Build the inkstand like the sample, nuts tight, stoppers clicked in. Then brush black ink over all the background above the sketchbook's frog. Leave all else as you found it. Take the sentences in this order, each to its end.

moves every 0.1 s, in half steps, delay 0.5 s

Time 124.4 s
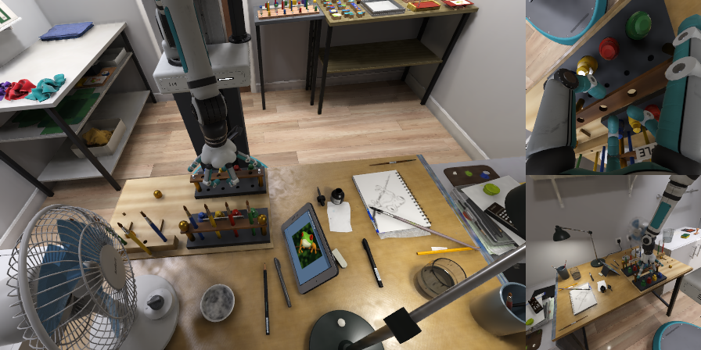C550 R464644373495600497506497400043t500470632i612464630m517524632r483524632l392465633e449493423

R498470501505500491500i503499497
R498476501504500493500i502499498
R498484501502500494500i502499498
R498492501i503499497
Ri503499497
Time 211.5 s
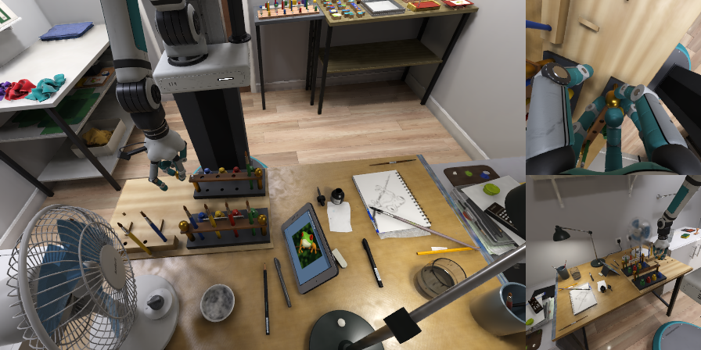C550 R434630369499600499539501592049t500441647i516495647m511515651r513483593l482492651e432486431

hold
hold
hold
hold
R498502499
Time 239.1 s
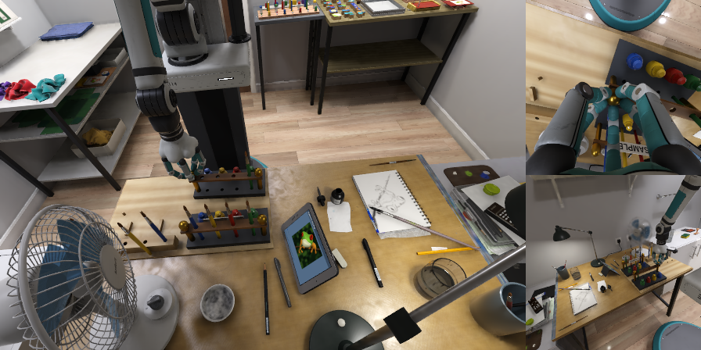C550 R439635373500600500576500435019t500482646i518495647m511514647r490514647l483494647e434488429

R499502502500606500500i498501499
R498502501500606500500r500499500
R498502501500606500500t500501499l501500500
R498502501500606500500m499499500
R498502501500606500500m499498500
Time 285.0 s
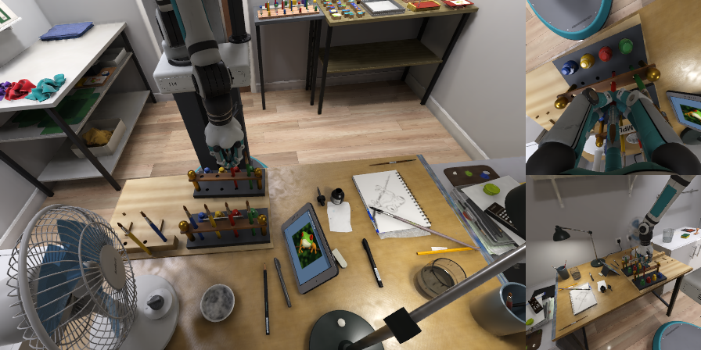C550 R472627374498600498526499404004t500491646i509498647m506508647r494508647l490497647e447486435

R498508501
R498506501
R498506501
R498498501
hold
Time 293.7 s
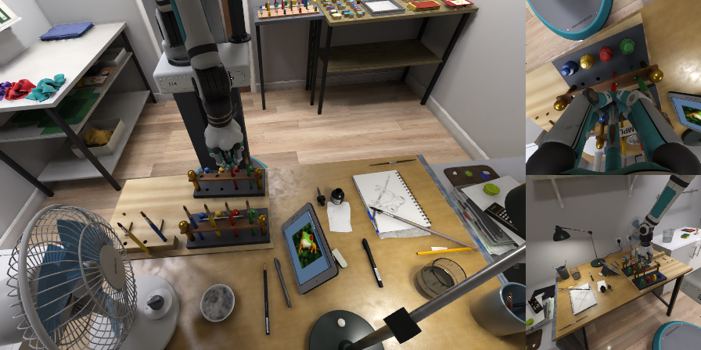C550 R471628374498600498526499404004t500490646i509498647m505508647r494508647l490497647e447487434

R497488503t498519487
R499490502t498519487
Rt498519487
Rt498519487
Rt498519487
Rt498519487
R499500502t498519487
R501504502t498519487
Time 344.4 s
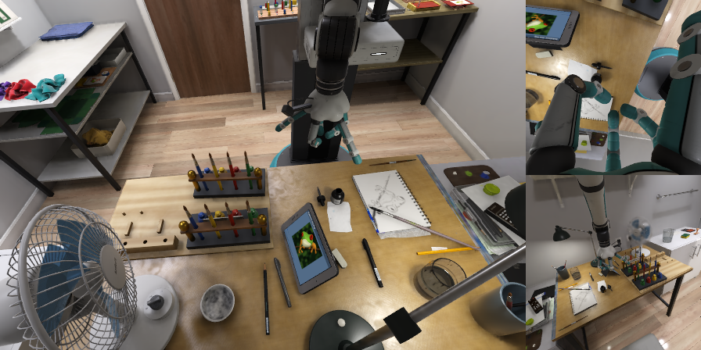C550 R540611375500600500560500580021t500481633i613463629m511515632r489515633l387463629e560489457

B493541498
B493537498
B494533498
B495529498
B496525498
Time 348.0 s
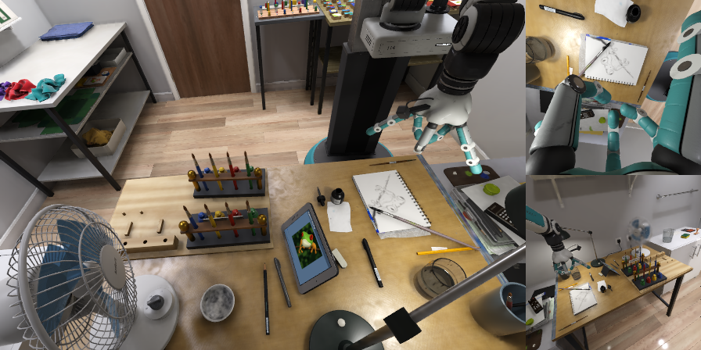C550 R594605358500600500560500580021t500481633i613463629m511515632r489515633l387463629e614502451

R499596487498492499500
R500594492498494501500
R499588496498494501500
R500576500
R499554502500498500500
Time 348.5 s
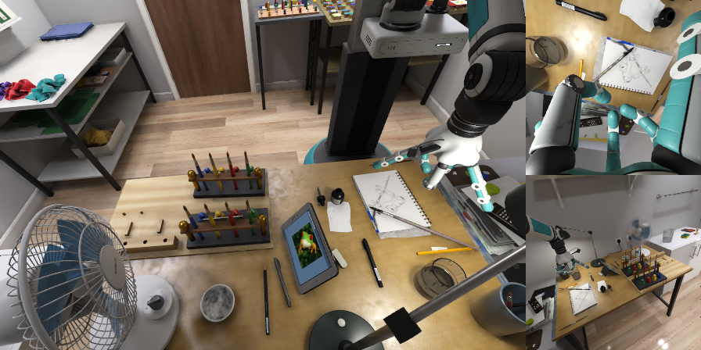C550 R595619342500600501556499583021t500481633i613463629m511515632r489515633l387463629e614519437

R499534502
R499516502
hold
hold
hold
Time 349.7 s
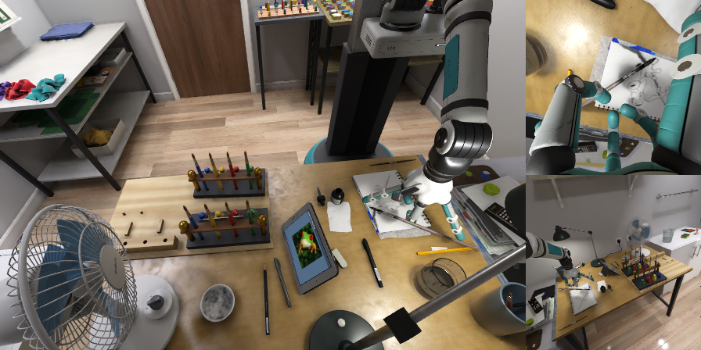C550 R596647340500600500551500586022t500481633i613463629m511515632r489515633l387463629e613536429

R509526498
R504524499
R501524502
R499520502
R499514502
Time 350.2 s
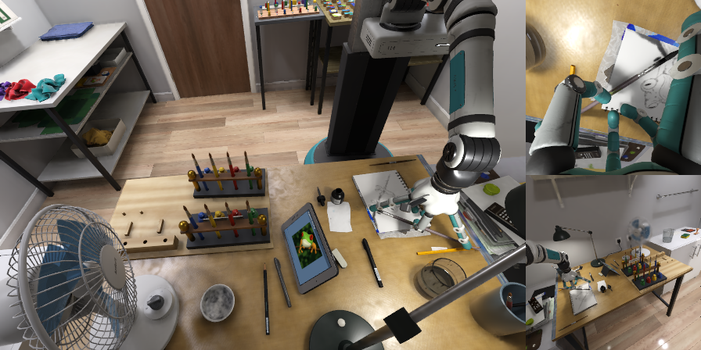C550 R602655337500600500551500586022t500481633i613463629m511515632r489515633l387463629e615544426

R499512502
hold
hold
hold
hold
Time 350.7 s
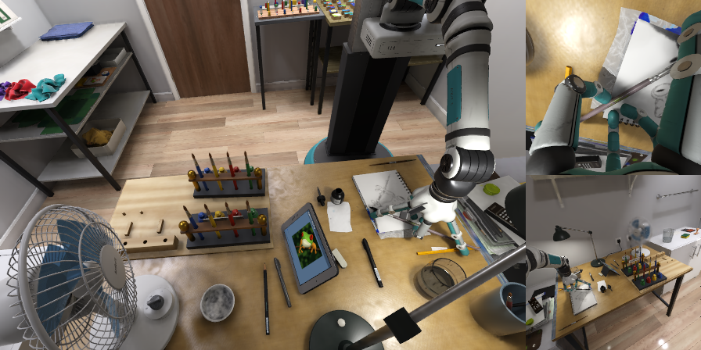C550 R603662336500600500550500586022t500481633i613463629m511515632r489515633l387463629e616549425

hold
Rt500503500m499499501r501498501
Rt500505500m497496501r502496501
Rt500505500m497496500r503496500
Rt500505500m497496500r503496500
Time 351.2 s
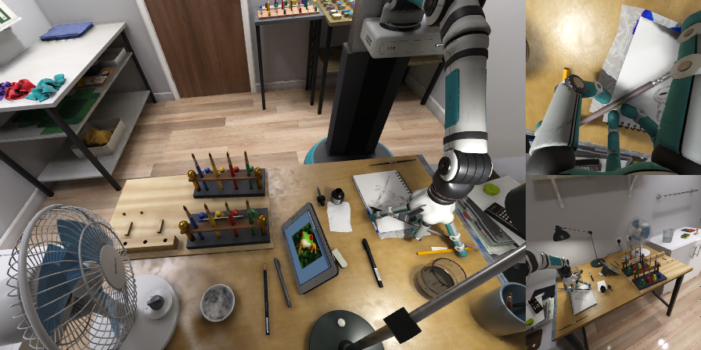C550 R603663336500600500550500586021t500481633i613463629m511515632r489515632l387463629e616550424

Rt500505500m497496500r504496500
Rt500505500m497496500r503496500
Rt500500499m499500500r503496500
Rt500506496i498501502m496495496r503495496
Rt500514489i495502504m492489490r507490490l503501503
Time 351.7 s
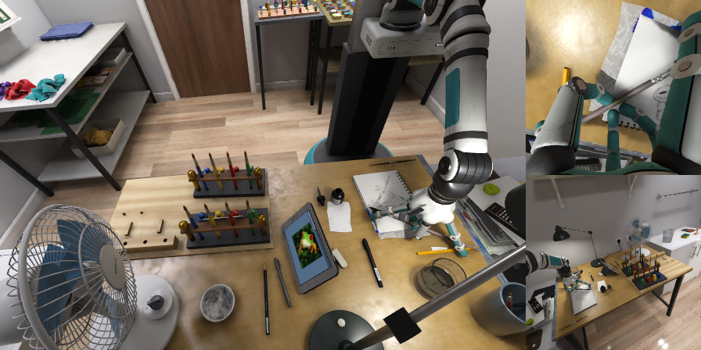C550 R603663336500600500550500586015t500485633i613463629m509512633r491513633l387463629e616550424

Rt500520483i494502505m489485485r511485485l506502506
Rt500518484i494502505r510486485l507503506
Rt500515487i494502505m491487488r509488488l507503506
Ri494502505l506502505
Rl506502505
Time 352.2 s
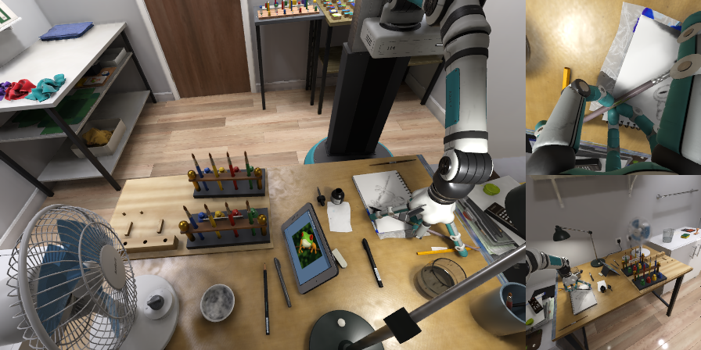C550 R603663336500600500550500586007t500488633i613463629m507510633r493509633l387463629e616550424

Rt500513489i494502505m492488489r508488489l504501502
R499498502t500511491m494490491r506490491l500499500
R499492502t500509493m495492493r505492493l498499499
R499484502t500506495i494502504m497494495r503494495l500500499
R499478502t500504498i497501502m498496497r502496497l497500498
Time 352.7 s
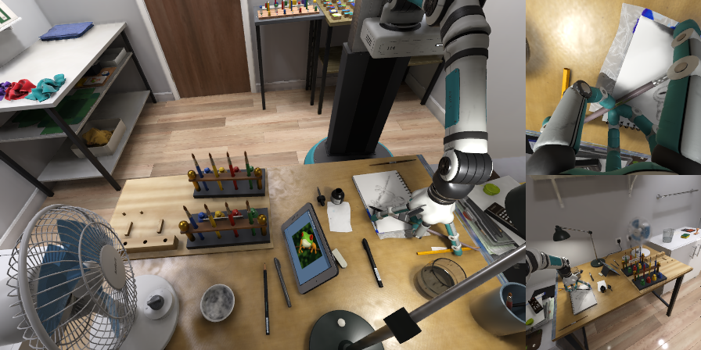C550 R603663336500600500550500586005t500491632i608465634m506510632r494509633l396466637e616550424

R499472502
R499464502t500503498i503499498m498496498r502497497l497499498
R499458502i504499497l497499497
R499462504l496498496
R499470502i503499498l498499498
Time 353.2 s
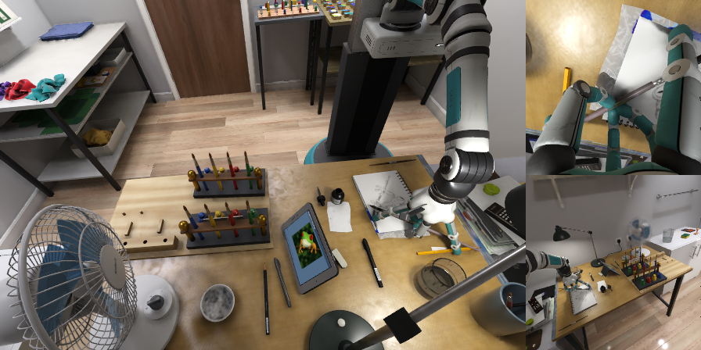C550 R603662336499600500550500586005t500491632i603467638m506510633r494509633l398467639e616549425

hold
hold
R499498502
Ri501499499
Ri497500502l506502504
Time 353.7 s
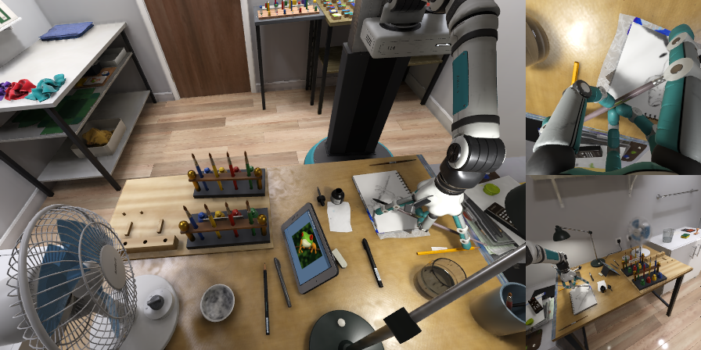C550 R603653336500600500550500586006t500490633i605466636m506510633r493510633l394466635e616543426

Ri488504508l516505510
Ri486505510l516505510
Ri483506510l517506509
Ri483506509l517506508
Ri482506508l518506507
Ri482506506l518506505
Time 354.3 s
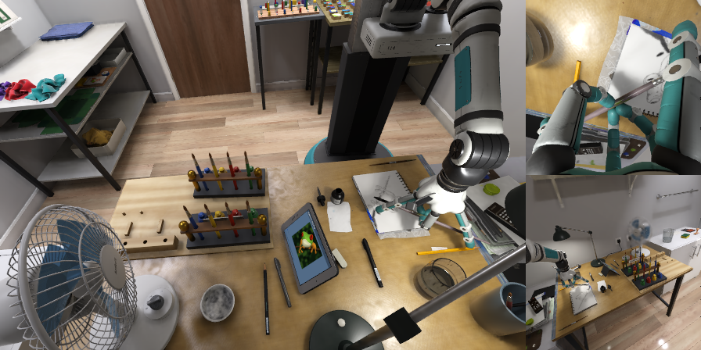C550 R603651336500600500550500586006t500490633i607465635m506510633r493510633l394466635e616542426

Ri482506505l518506504
Ri481506504l518506503
Ri481506503l518506502
hold
hold
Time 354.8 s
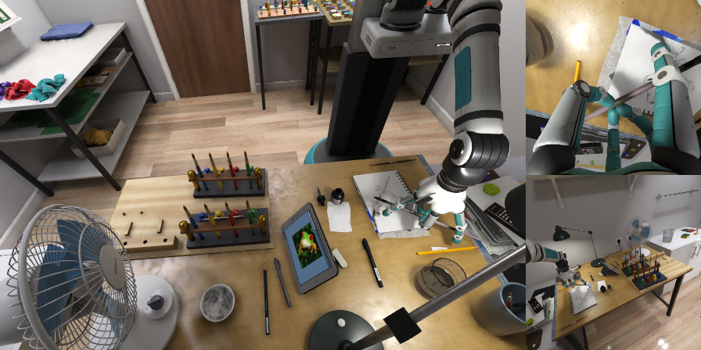C550 R603651336500600500550500586006t500490633i583473649m506510633r493510633l419474649e616542426

R494494500496504499500
R488490499492508498500i481506499l518506498
R480484496487512496500l518506498
R474484495480516496500i481506498l518506497
R469482491477522502500i482506496l517505496
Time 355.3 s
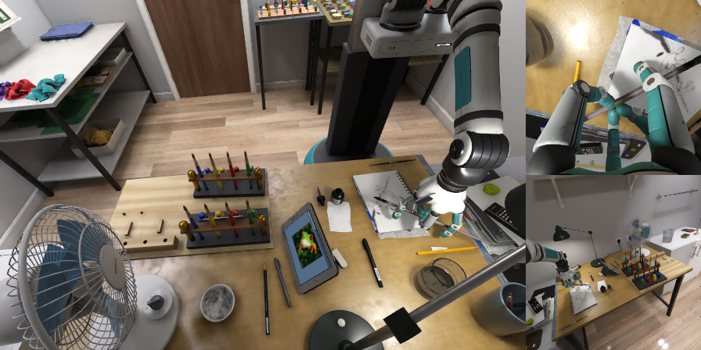C550 R603651336500600500550500586006t500490633i557482655m506510633r493510633l445482653e616542426

R469484491477524506500i485505496l516505496
R469484491476524505500i488504496l514504496
R469482491476524504500i487504495l514505495
R469478493475524501500i486505494l514507494
R468476495473524499500i486507493l514508493
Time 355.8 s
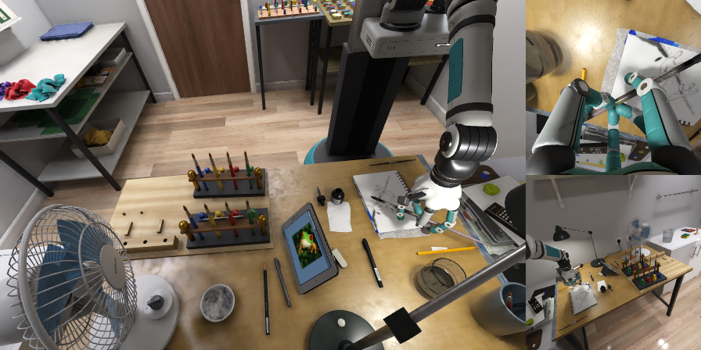C550 R599649334502599490558508581006t500491632i537488654m506510633r493510633l464489652e614536429

R467474499473524499500i489508493l513510492
R467474499473524499500i493508495l510511493
R468472501472524496500t500500501i497509496l507511494
R467472505473524494500
R466470509473524494500
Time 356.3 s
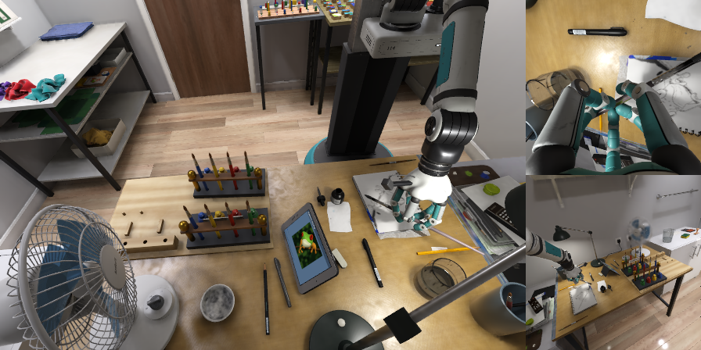C550 R591644331493594468574526561006t500492631i519492649m506510633r493510634l482492647e612526433

R466470509472522496500
R467472513473522494500
R466474515473522494500
R465472519471522494500
R465472521471520492500
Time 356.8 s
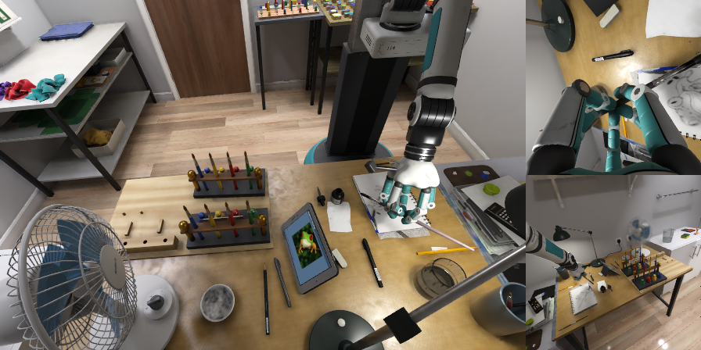C550 R581637330486584447587536534007t500493631i515494646m506512633r493512634l485495645e609518438

R468474524471518492500
R468476526471520492500
R469478528471520492500
R469478528471518492500
R468480530471516492500
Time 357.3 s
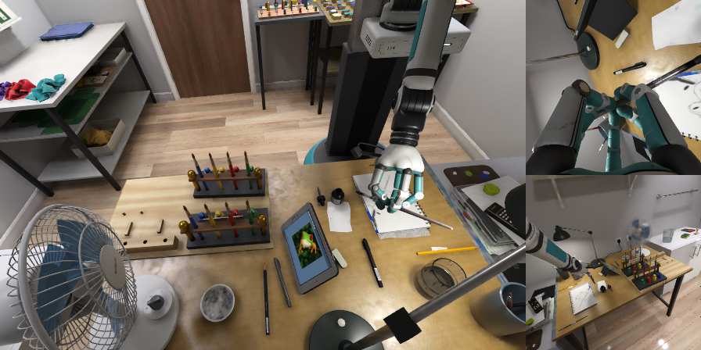C550 R572629333477568430593536504007t500493631i515494646m506512633r493512634l486495645e607512443

R470482533472516490500
R472484533474516490500
R471486535473514492500
R471490535473512492500
R471492535474512490500
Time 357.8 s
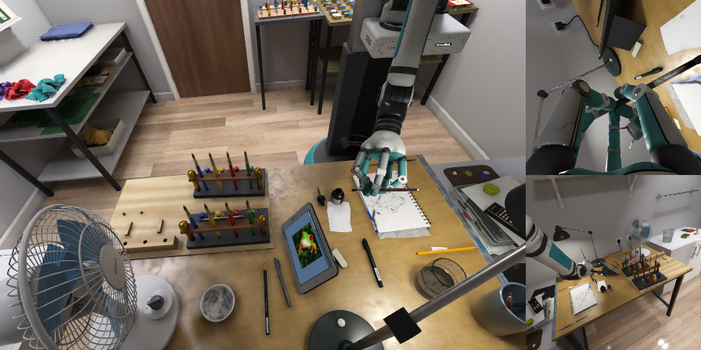C550 R563622339468549419594525479007t500493631i515494646m506512633r493512634l486495645e604509447

R475496530479512492500
R478502525485508496500
R483512516490506497500
R489518509
R494512505
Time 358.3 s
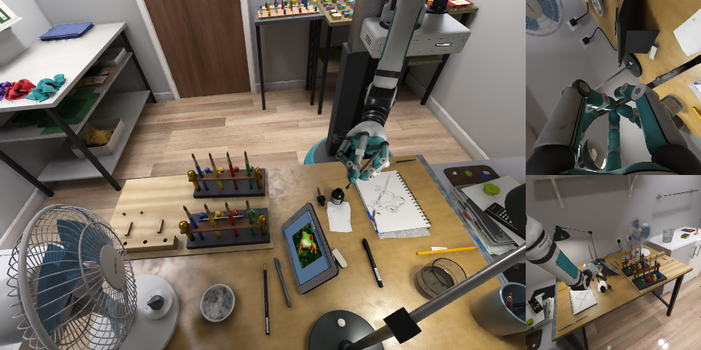C550 R554618348460530413592509461007t500493631i515494646m506512633r493512634l486495645e600510448

hold
hold
hold
Ri503499500l493498500
Ri505498500
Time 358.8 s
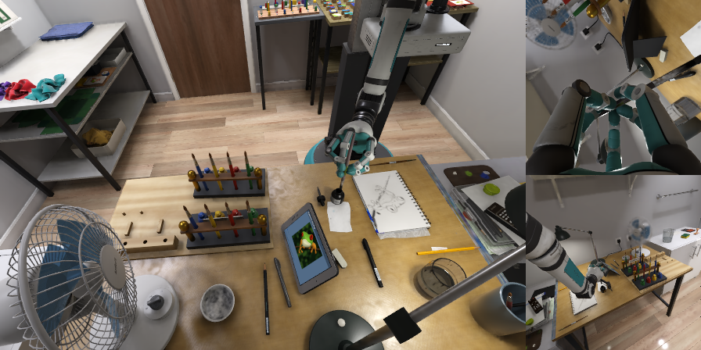C550 R548619354455521413589499454007t500493631i515494646m506512633r493512634l486495645e596514447

Ri506498499l492498500
Ri506501499l492500499
Ri504504500l495503499
Rt500502499i501506501l499505500
hold
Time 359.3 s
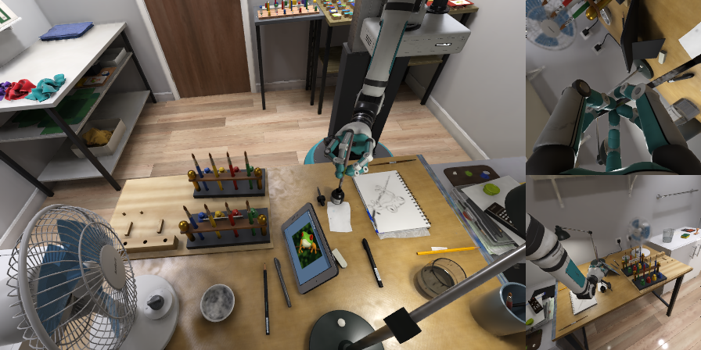C550 R548620354455521413589500454006t500492631i516493646m506511633r493511634l484493645e596514446

Ri495502500l507503501
Ri492503499
Ri492503499l507503500
Ri491505498l509505498
Ri492506497l509507496
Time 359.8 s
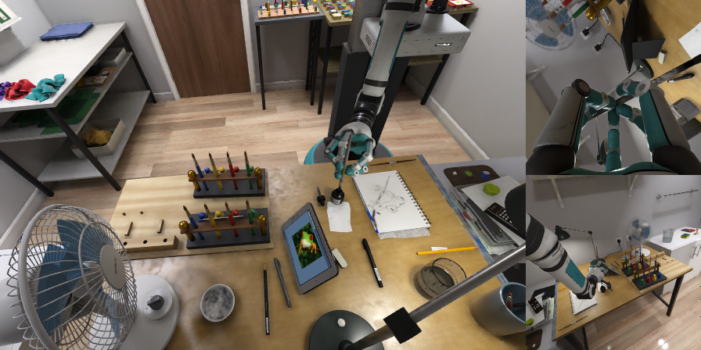C550 R548620354455521413589500454006t500492632i521492646m506511634r493511634l477492645e596514446

R501500502i494507496l509508494
R502510507499500502500
R505522512498500501500
R505532512498500501500
R505534510
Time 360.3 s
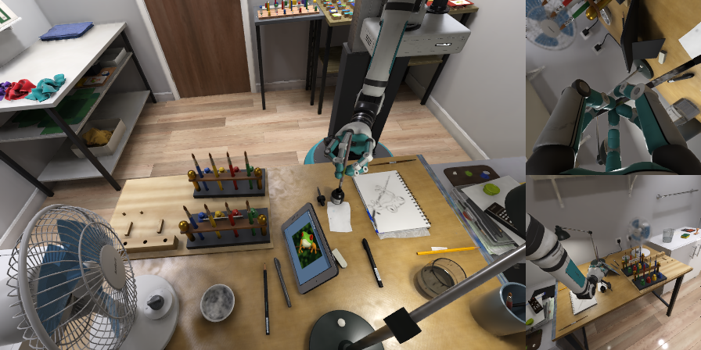C550 R548620354455521413589500454006t500492632i516493647m506511634r493511634l482492647e596514446

R504532509
R504528509
R502516507i504500499l496500500
R501502502i506500499l493500499
Ri508501500l492500499
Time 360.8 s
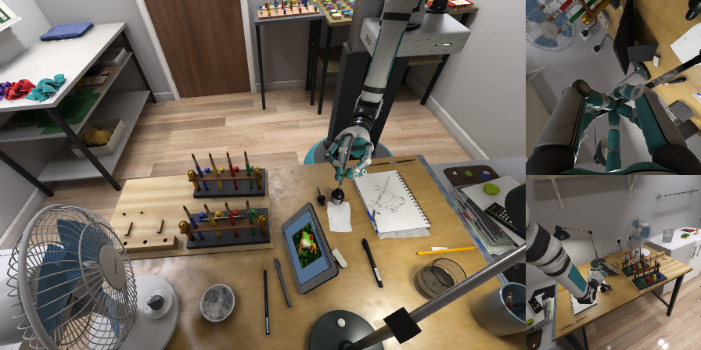C550 R549626356455520413589500454006t500493631i515494646m506511634r493511634l485494645e594518444

R499496502i508503500l492502499
R498482499i506505500l494504500
R497468497i501506500l499506501
R498452493
R498444491
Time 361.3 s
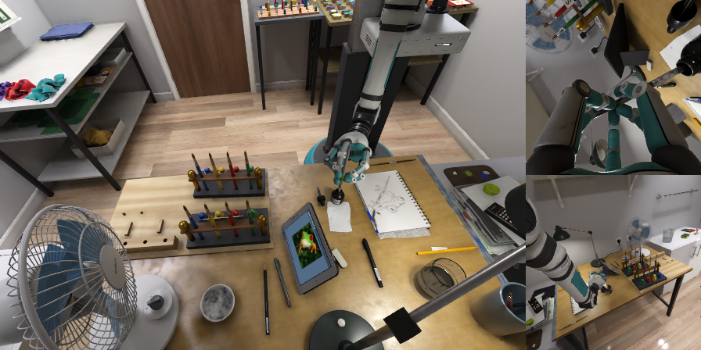C550 R550631357455520413589500454006t500492631i518492645m506511633r493511634l481492645e593522442

R503452484501498498500
R510470474503496497500i494501499l506501499
R522494454509494492500i491501499l510502498
R530516438517494486500i491500500l510502499
R532528426521494483500i491502499l510504498
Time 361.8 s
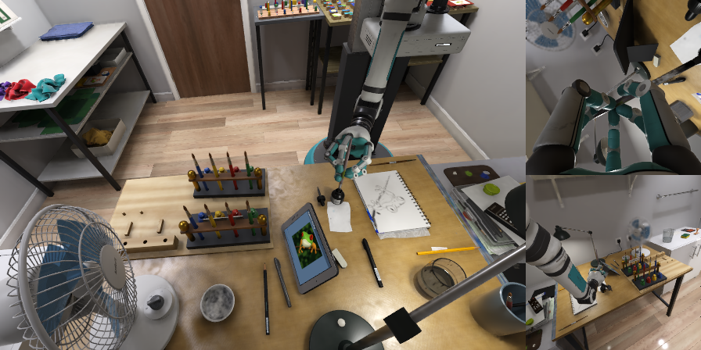C550 R549623355455520413589500454006t500492631i522493646m506511634r493511634l477492646e594518444

R533530420524492482500i492504497l508506497
R536532419525494480500i495506496l505507496
R537534421525494480500
R538534428521494483500
R534534439516496488500i505502500l495501500
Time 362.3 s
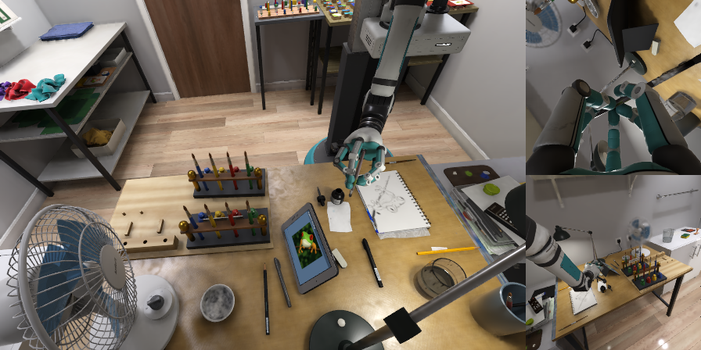C550 R554621343461531413591497458006t500492632i516492647m506511634r493511634l483492646e599513445

R526532462509498492500i509503500l491501500
R513526485503498497500i510505500l491502499
R505518497i511506500l490504499
R504512501i507507500l494506500
R518506503498498499500i503507501l498507501
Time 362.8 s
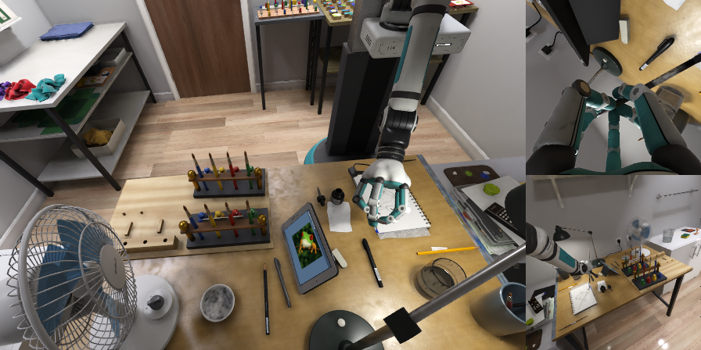C550 R564632321473555421592490462006t500493631i513493646m506511634r493511634l485493645e603522438

R534500504500496500500
R544498505500494500500
R553500505500492500500
R559498505500490500500i489499498l509501499
R563498506498490499500i488497497l510500498
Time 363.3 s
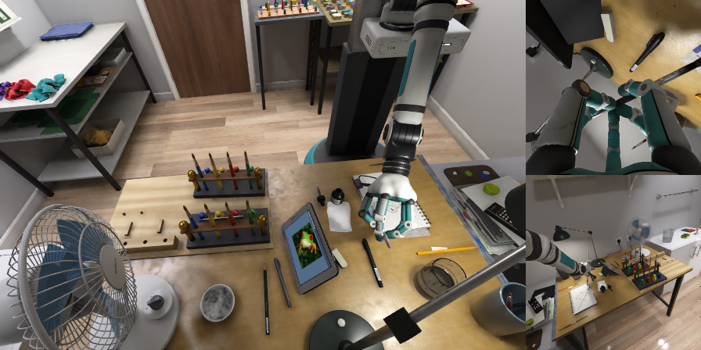C550 R568638317475557422592489462006t500492631i523494645m506511634r493511634l476492645e604529434

R565498506498492499500i487497497l511500498
R565498506500492500500i487501495l511502496
R561498505500492500500i492505496l508504496
R555498505500492500500i499508498l503506497
R547498503500492500500
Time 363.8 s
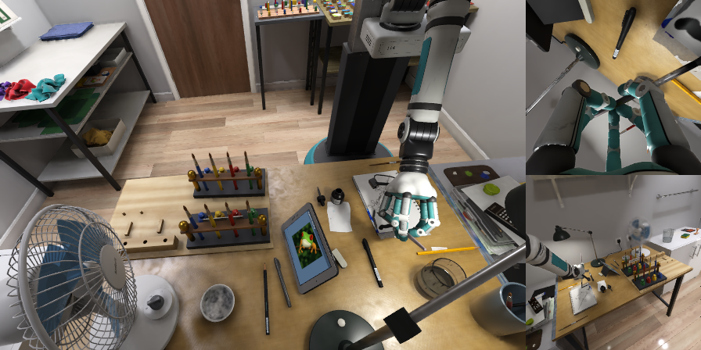C550 R582638318481558421594489469006t500492631i521492647m506511634r493512634l479492646e609526434

R539498503500494500500i513505503l489503501
R522498496498496499500i514508502l488505501
R503498488i514508502l488508501
R482498491500502500500i513509501l488509501
R466498496500504500500i509507501l491510501
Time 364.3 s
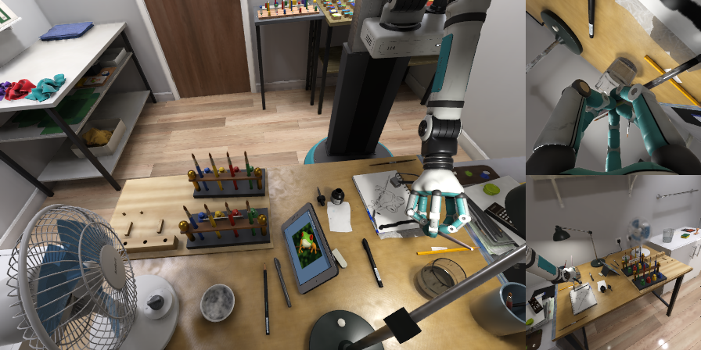C550 R599638319487558419597489476006t500492631i510492644m506511634r493511634l487492644e616524434

R452498499500506500500i502506501m499494497l495510501
R446498499500508500500
R440498497500508500500
R434498498500508500500i489498497l507500499
R434498498500510500500i483496494l512499497
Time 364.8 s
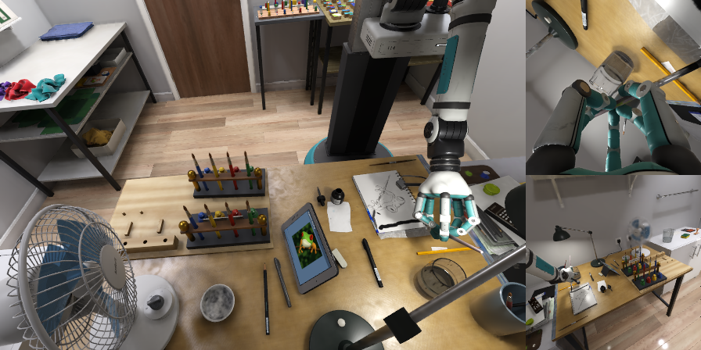C550 R601638317488557419597489478007t500493631i524495647m506512634r493512634l477493645e618524433

R434498498498510499500i481495492l514498496
R438498499500508500500i483500491l514501494
R444498498500508500500i491504494l509504495
R452496499500508500500i502505500m498496497l502507496
R461496499500506500500
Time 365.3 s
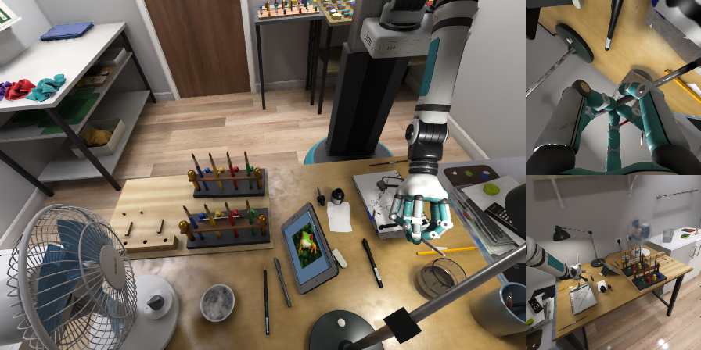C550 R585639316482558420595489471006t500493631i522493648m506511634r493512634l478493647e612527433

R477490502
R493484504i513506505l487504504
R503478505i519507507l481505506
R504474509i521507506l480507506
R507470525i518507504l482508504
